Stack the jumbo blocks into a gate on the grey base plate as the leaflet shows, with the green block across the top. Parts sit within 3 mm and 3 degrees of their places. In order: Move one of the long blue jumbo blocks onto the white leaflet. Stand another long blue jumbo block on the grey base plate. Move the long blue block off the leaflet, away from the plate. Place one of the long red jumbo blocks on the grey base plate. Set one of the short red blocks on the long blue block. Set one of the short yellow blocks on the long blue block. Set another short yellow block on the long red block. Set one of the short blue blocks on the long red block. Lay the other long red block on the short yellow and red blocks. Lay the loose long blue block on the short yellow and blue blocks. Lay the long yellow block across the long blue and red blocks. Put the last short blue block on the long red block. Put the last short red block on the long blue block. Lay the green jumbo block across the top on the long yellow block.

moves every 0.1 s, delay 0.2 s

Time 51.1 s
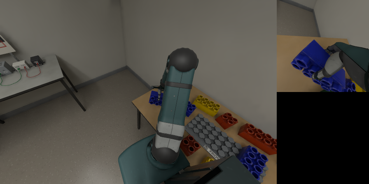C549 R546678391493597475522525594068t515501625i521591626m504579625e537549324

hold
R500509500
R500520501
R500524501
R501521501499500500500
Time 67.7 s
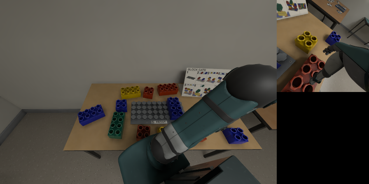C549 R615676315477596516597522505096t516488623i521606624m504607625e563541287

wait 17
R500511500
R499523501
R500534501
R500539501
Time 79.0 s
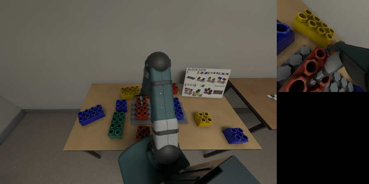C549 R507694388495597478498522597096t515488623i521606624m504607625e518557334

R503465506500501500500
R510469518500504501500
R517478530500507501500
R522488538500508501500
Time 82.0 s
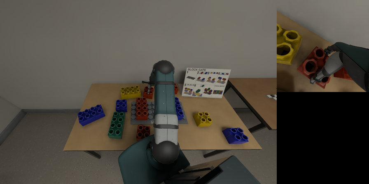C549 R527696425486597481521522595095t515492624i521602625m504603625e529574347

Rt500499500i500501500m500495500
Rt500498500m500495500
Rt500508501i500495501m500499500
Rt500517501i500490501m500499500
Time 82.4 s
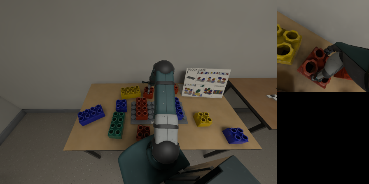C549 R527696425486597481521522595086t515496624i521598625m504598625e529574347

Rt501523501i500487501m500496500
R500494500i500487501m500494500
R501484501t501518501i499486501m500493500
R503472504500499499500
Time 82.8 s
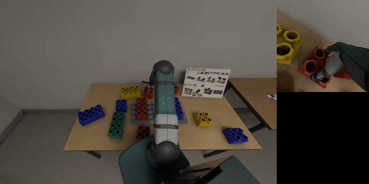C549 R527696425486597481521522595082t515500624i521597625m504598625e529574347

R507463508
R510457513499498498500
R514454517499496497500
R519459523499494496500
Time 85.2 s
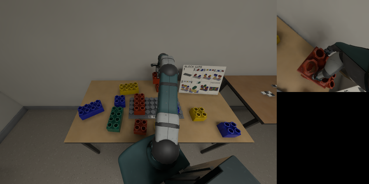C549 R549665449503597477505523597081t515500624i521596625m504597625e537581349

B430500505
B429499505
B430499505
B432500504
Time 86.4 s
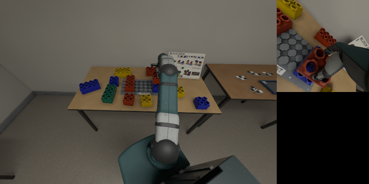C549 R548665450503597477505523597081t515500624i521596625m504597625e537581348

hold
hold
hold
hold
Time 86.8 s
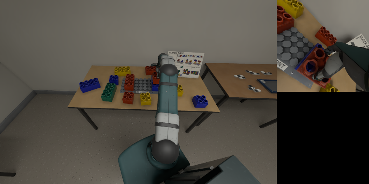C549 R548665450503597477505523597081t515500624i521596625m504597625e537581349

hold
R500510499500501500500
R501518499501501500500
R501518499501501500500
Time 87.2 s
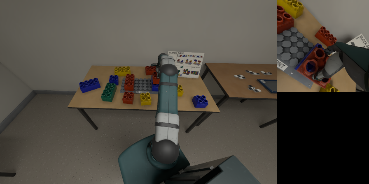C549 R548665450503597477505523597081t515500624i521596625m504597625e537581349

R500512500
R500509499
R500509500
R502509500
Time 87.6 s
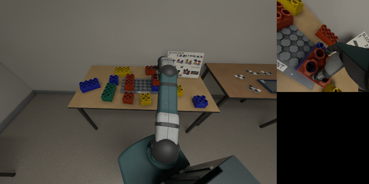C549 R549671449503597478506522597081t515500624i521596625m504597625e537583350

R503508499501499499500
R504508499501498499500
R503507499501498499500
R503505499
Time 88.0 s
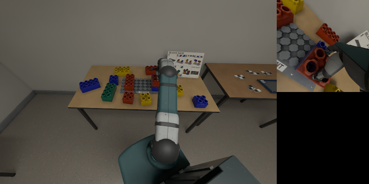C549 R549675449503598478506521597081t515500624i521597625m504597625e538584351

R502503499
hold
hold
Rt500513501i500489501m500495500
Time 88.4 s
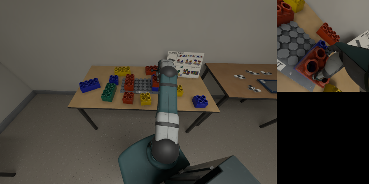C549 R550677449505598479505520598081t514500624i521597625m504597625e538585351

Rt500504500i500496500m500498500
Rt500499500i500501500m500501500
Rt500497500i500503500m500503500
Rt500495500i500502501m500505500
Rt501487498i500505500m500509500
Rt502487498i500506499m500506500
Rt501493499
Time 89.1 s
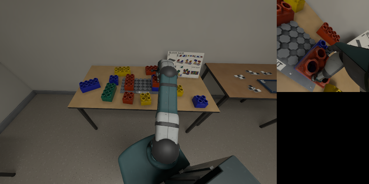C549 R550678449505598479505521598091t514495624i521600625m504602625e538585351

Rt501501500
Rt500503501
R500498500
R500489500
R500478499
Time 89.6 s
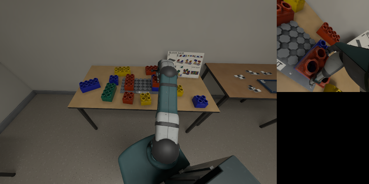C549 R550678449505598479505521598096t515487623i521606624m504606625e538585351

R497467496500499500500
R493462491
R484470479500499500500
R475482466499498501500
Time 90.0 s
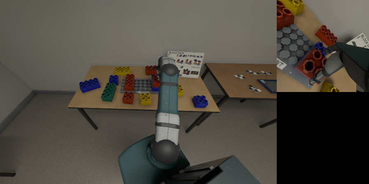C549 R549668448505598480504520598096t515487623i521606624m504606625e538580349

R470492458499497501500
R469497457499497501500
R468502457499497501500
R468507458499497501500
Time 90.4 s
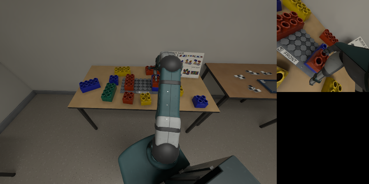C549 R539661434505598480501520598096t515487623i521606624m504606625e533564340

R470515459499496501500
R472523462498496501500
R475526467498496501500
R477525472499497501500
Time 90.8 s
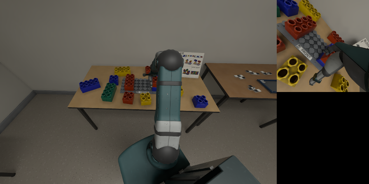C549 R527665416505598479495521598096t515487623i521606624m504606625e528553330

R482521478499498501500
R487515484499498500500
R493508492
hold
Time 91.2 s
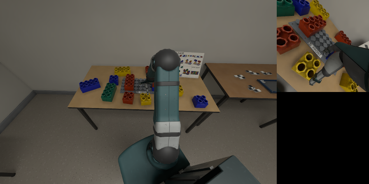C549 R519675406505597478491522597096t515487623i521606624m504606625e525552329

R499500500
hold
R500502500
R500511500
R500522500
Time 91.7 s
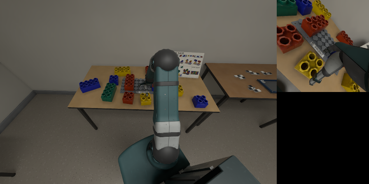C549 R517676404505597478491522597096t515487623i521606624m504606625e524552329

R500533500
R500539500
R500536500
R500527500
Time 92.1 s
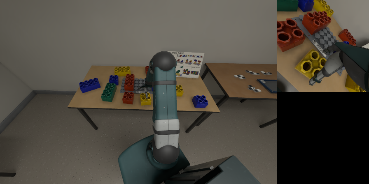C549 R518686404505597478491523597096t515487623i521606624m504606625e524557334

R500514500
R500505500501500500500
hold
hold
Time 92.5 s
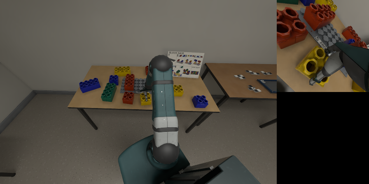C549 R518696404505597478491523597096t515487623i521606624m504606625e523564340

Rt500510501i500495501m500495500
hold
Rt500508501i500495501m500495500
Rt500501501i500504499m500495500
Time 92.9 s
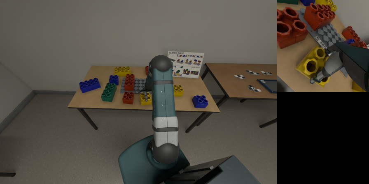C549 R518696404505597478491522597094t515493624i521601626m504604625e523564340

Rm500495500
Rm500495500
Rt499500500m500495500
Rt500502500i500499500m500499500
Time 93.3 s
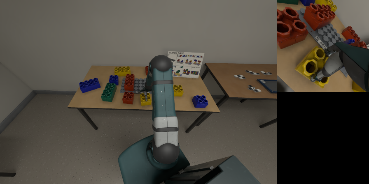C549 R517696404505597478491522597090t515495625i521602625m504597625e523564340

Rt500510501i500495501m500498500
Rt501517502i500491502m500496500
R500498500t500517502i500491502m500493500
R498491501t500516501i500491502m500489500
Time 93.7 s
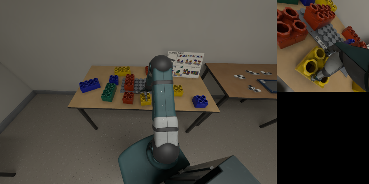C549 R518696404505597478490522597085t515498625i521599626m504597625e523564340

R496481503500499500500
R493471506500497499500
R489465510500496499500t499515501
R485462514500495499500
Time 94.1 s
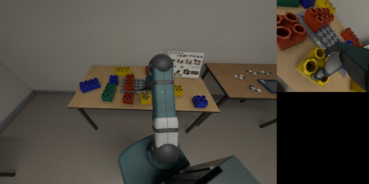C549 R517692404505598478490522597082t516500625i521598626m504597625e523562338

R482461517500494499500
R480460518500493499500
R479461518500493499500
R479461518500493499500
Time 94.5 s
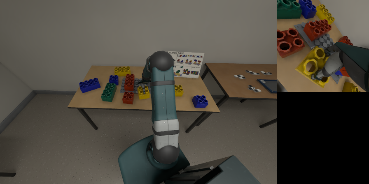C549 R510675411509597479482522596082t515500625i521598627m504597625e521556333

R479462518500493499500
R480464517501494499500
R482468515501495499500
R487475511500496499500
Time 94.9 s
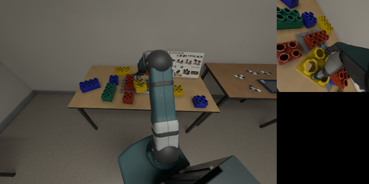C549 R502659419513597480473522594082t515500625i521598627m504597625e518553330

R490482508500497499500
R494490505
hold
hold
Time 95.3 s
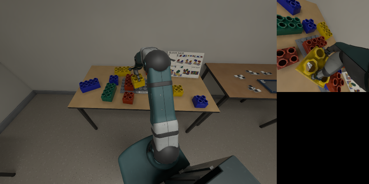C549 R497649423515597482468522592082t515500625i521598627m504597625e516553329

hold
R500500500500500500500 B503500497
B513500486
B528499470
R501502502 B542498454
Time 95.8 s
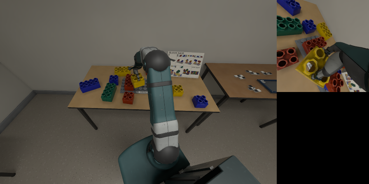C549 R497649423515597482468522592082t515500625i521598627m504597625e516553329

R501502503 B552497443
R501500501 B559497436
B562496433
B562496433
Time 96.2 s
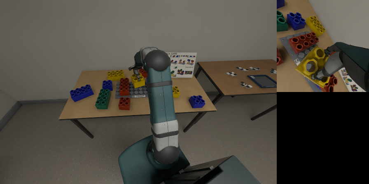C549 R497649423515597482468522592082t515500625i521598627m504597625e516553329

B557497438
B549498449
B537498460
B523499475
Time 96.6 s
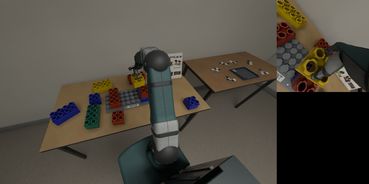C549 R497649423515597482468522592082t515500625i521598627m504597625e516553329

hold
R499498498
R499498498
hold
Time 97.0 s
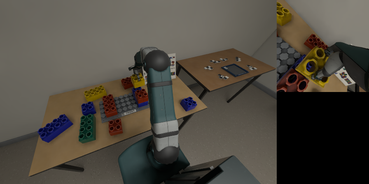C549 R497650423515597481468522592082t515500625i521598627m504597625e516553328

hold
hold
R500505500
R500513501
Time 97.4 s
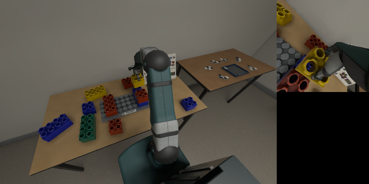C549 R497649423515597482468522592082t515500625i521598627m504597625e516553329

R500524501
R500532500
R501535500
R501533500
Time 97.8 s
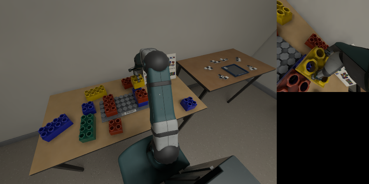C549 R497653423515597482468522592082t515500625i521598627m504597625e516555331

R500526500
R500519500
R500514500t499515500i499493501m501490500
R500510500
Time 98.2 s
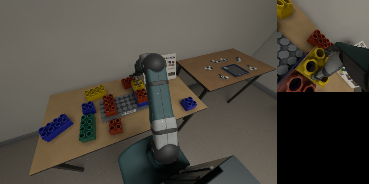C549 R497668424515597482468522592082t515500625i521598627m504597625e515560336

R500508500
R500509500
R502511500501499500500
R503511500502498499500
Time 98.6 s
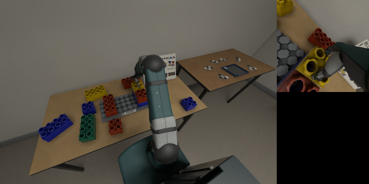C549 R497673424515597482468522592082t515500624i521597626m504597625e514563338

R503508500
R502505500
hold
hold
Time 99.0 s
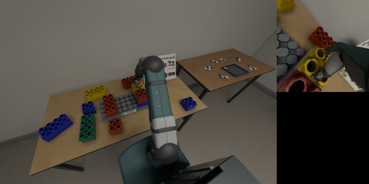C549 R498677424516597484467521592082t515500624i521597626m504597625e514564339

Rt500511501i500495501m501493500
Rt500504500i500498500m500498500
Rt500499500i500501500m500501500
Rt500497500i500503499m500503500
Rt500496500i500504499m500505500
Rt500489498i500505499m500509500
Rt501489498i500505499m500507500
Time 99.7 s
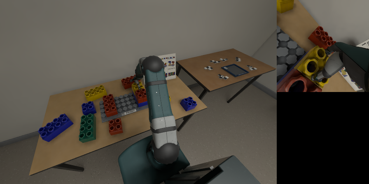C549 R498678424516597484467521592085t515497624i521598626m504598625e515564340

hold
Rt500499500
Rt500502501i500501500
R500498500
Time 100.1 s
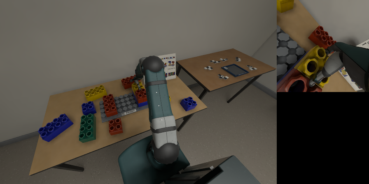C549 R498678424516597484467521592096t516485622i521605624m504607625e515565340

R500488500
R500477499t500501500
R503465497500502501500
R509460494500505502500
R520470487500510503500
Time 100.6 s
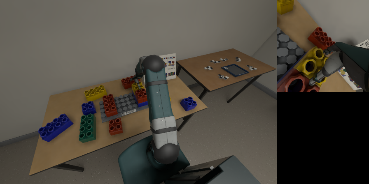C549 R498673423516597484467521592096t516487623i521604625m504607625e515562338

R529486479500515505500
R534496476500518506500
R534500476500518506500
R534502476500518506500
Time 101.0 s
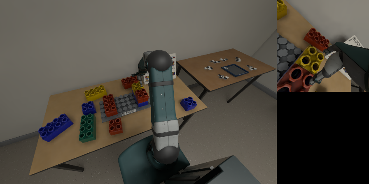C549 R505661418509598483479519596096t516488623i521604625m504607625e519553329

R535504476501518506500
R535506476501519506500
R534508476501519506500
R533509477501518505500
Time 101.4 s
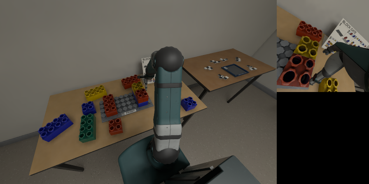C549 R516662409497598483500517598096t516488623i521604625m504607625e525547322

R533510477501518505500
R533510477501518505500
R533510476501518505500
R532509477501518505500
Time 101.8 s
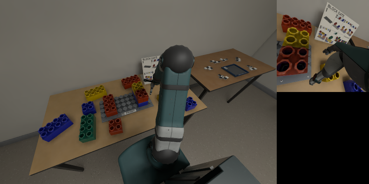C549 R529665400485598487525516595096t516488623i521604625m504607625e530544318

R532509477502519505500
R532509477502519505500
R531509477502518505500
R531509477502518505500
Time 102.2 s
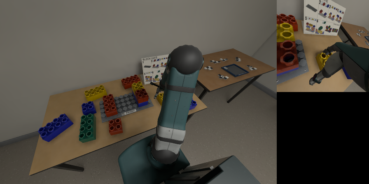C549 R543669389474596496551518584096t516488623i521604625m504607625e535543315

R530509477502518504500
R528509479502517504500
R525508481502515504500
R520506485502512503500
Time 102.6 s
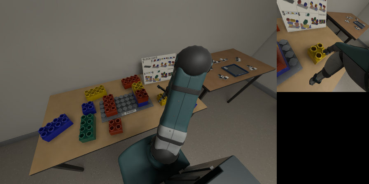C549 R555673380467594507571520568096t516488623i521604625m504607625e540542313

R515504489501509502500
R508502494
R504501497
hold
